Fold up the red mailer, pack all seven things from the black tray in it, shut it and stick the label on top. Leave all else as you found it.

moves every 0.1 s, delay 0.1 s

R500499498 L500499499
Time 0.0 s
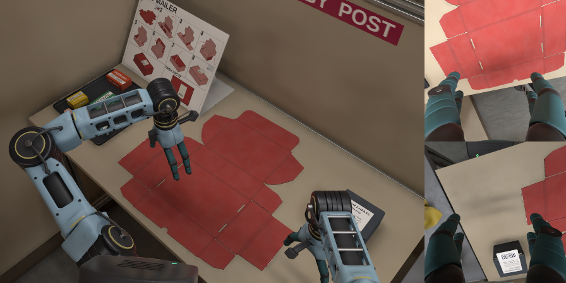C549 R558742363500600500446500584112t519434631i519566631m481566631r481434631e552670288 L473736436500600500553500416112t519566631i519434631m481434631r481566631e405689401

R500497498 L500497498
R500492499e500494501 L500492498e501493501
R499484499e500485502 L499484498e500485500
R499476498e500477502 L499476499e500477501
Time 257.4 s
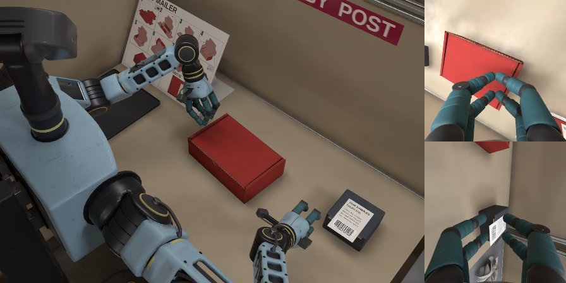C549 R561749394556554563536416540026t518478630i519520630m481520630r481481630e517677297 L496741478522594474416532545000t518506631i519493631m481493631r481507631e415719475

Rm500504501r500496501 L499500500
Li500505498
hold
R499499501
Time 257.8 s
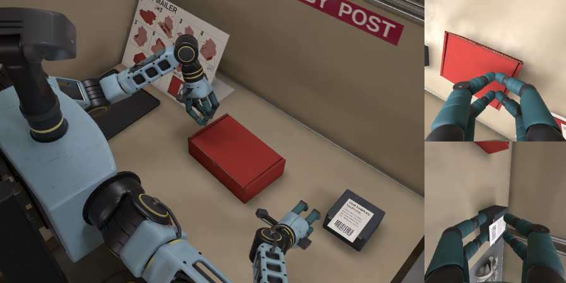C549 R561749394556553563536415540027t518478631i519522631m481522631r481479631e517677297 L496741477522594474417532545000t518506631i519493631m481494631r481507631e415719475

Lt500497499i500504498m500504498
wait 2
B500496500
Lr500496498 B500485500
R499500499 B500470500
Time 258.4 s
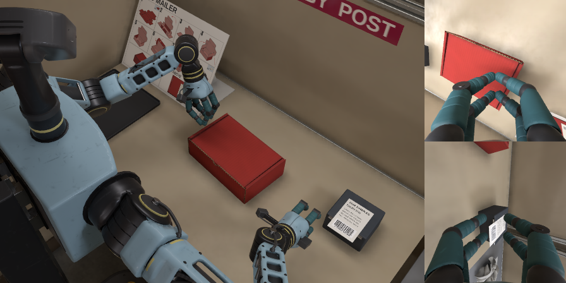C549 R561749394556553563536415540027t518478631i519522631m481522631r481479631e518677296 L496741477522594474417532545000t518506631i519493631m481494631r481507631e416720475

B500460501
B500458501
Lt500498499 B499465500
B499479500
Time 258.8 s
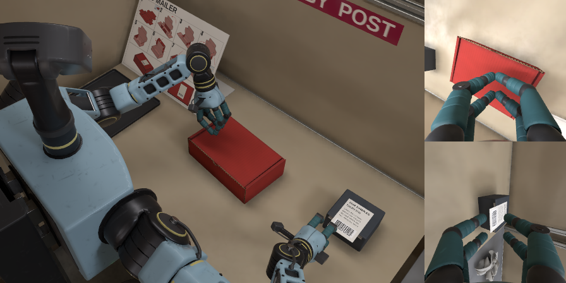C549 R571749383556553563536415539027t518478631i519522631m481522631r481478631e527677286 L506741466522594474416532545000t518506631i519493631m481494631r481507631e425719464

Lm500503498
Li500503498
hold
hold
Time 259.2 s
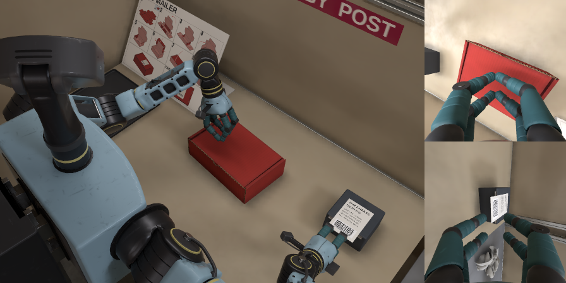C549 R574749379556553564536415539027t518478631i519522631m481522631r481478631e531678282 L509741462522594474416532545000t518506631i519494631m481494631r481507631e428720460

hold
hold
hold
hold
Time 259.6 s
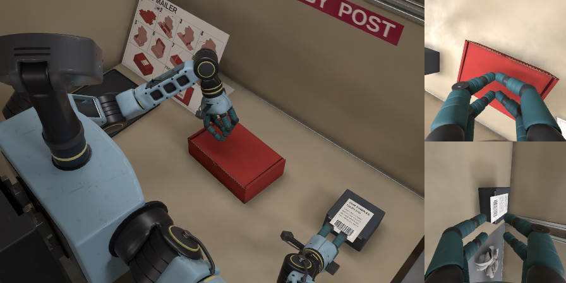C549 R574749379556553563536415539027t518478631i519522631m481522631r481478631e531677281 L510741462522594474416532545000t518506631i519493630m481494630r481507631e428720460

R501512503507501492500
R504525505515502485500
R506533509520501482500
R507531513520500483500
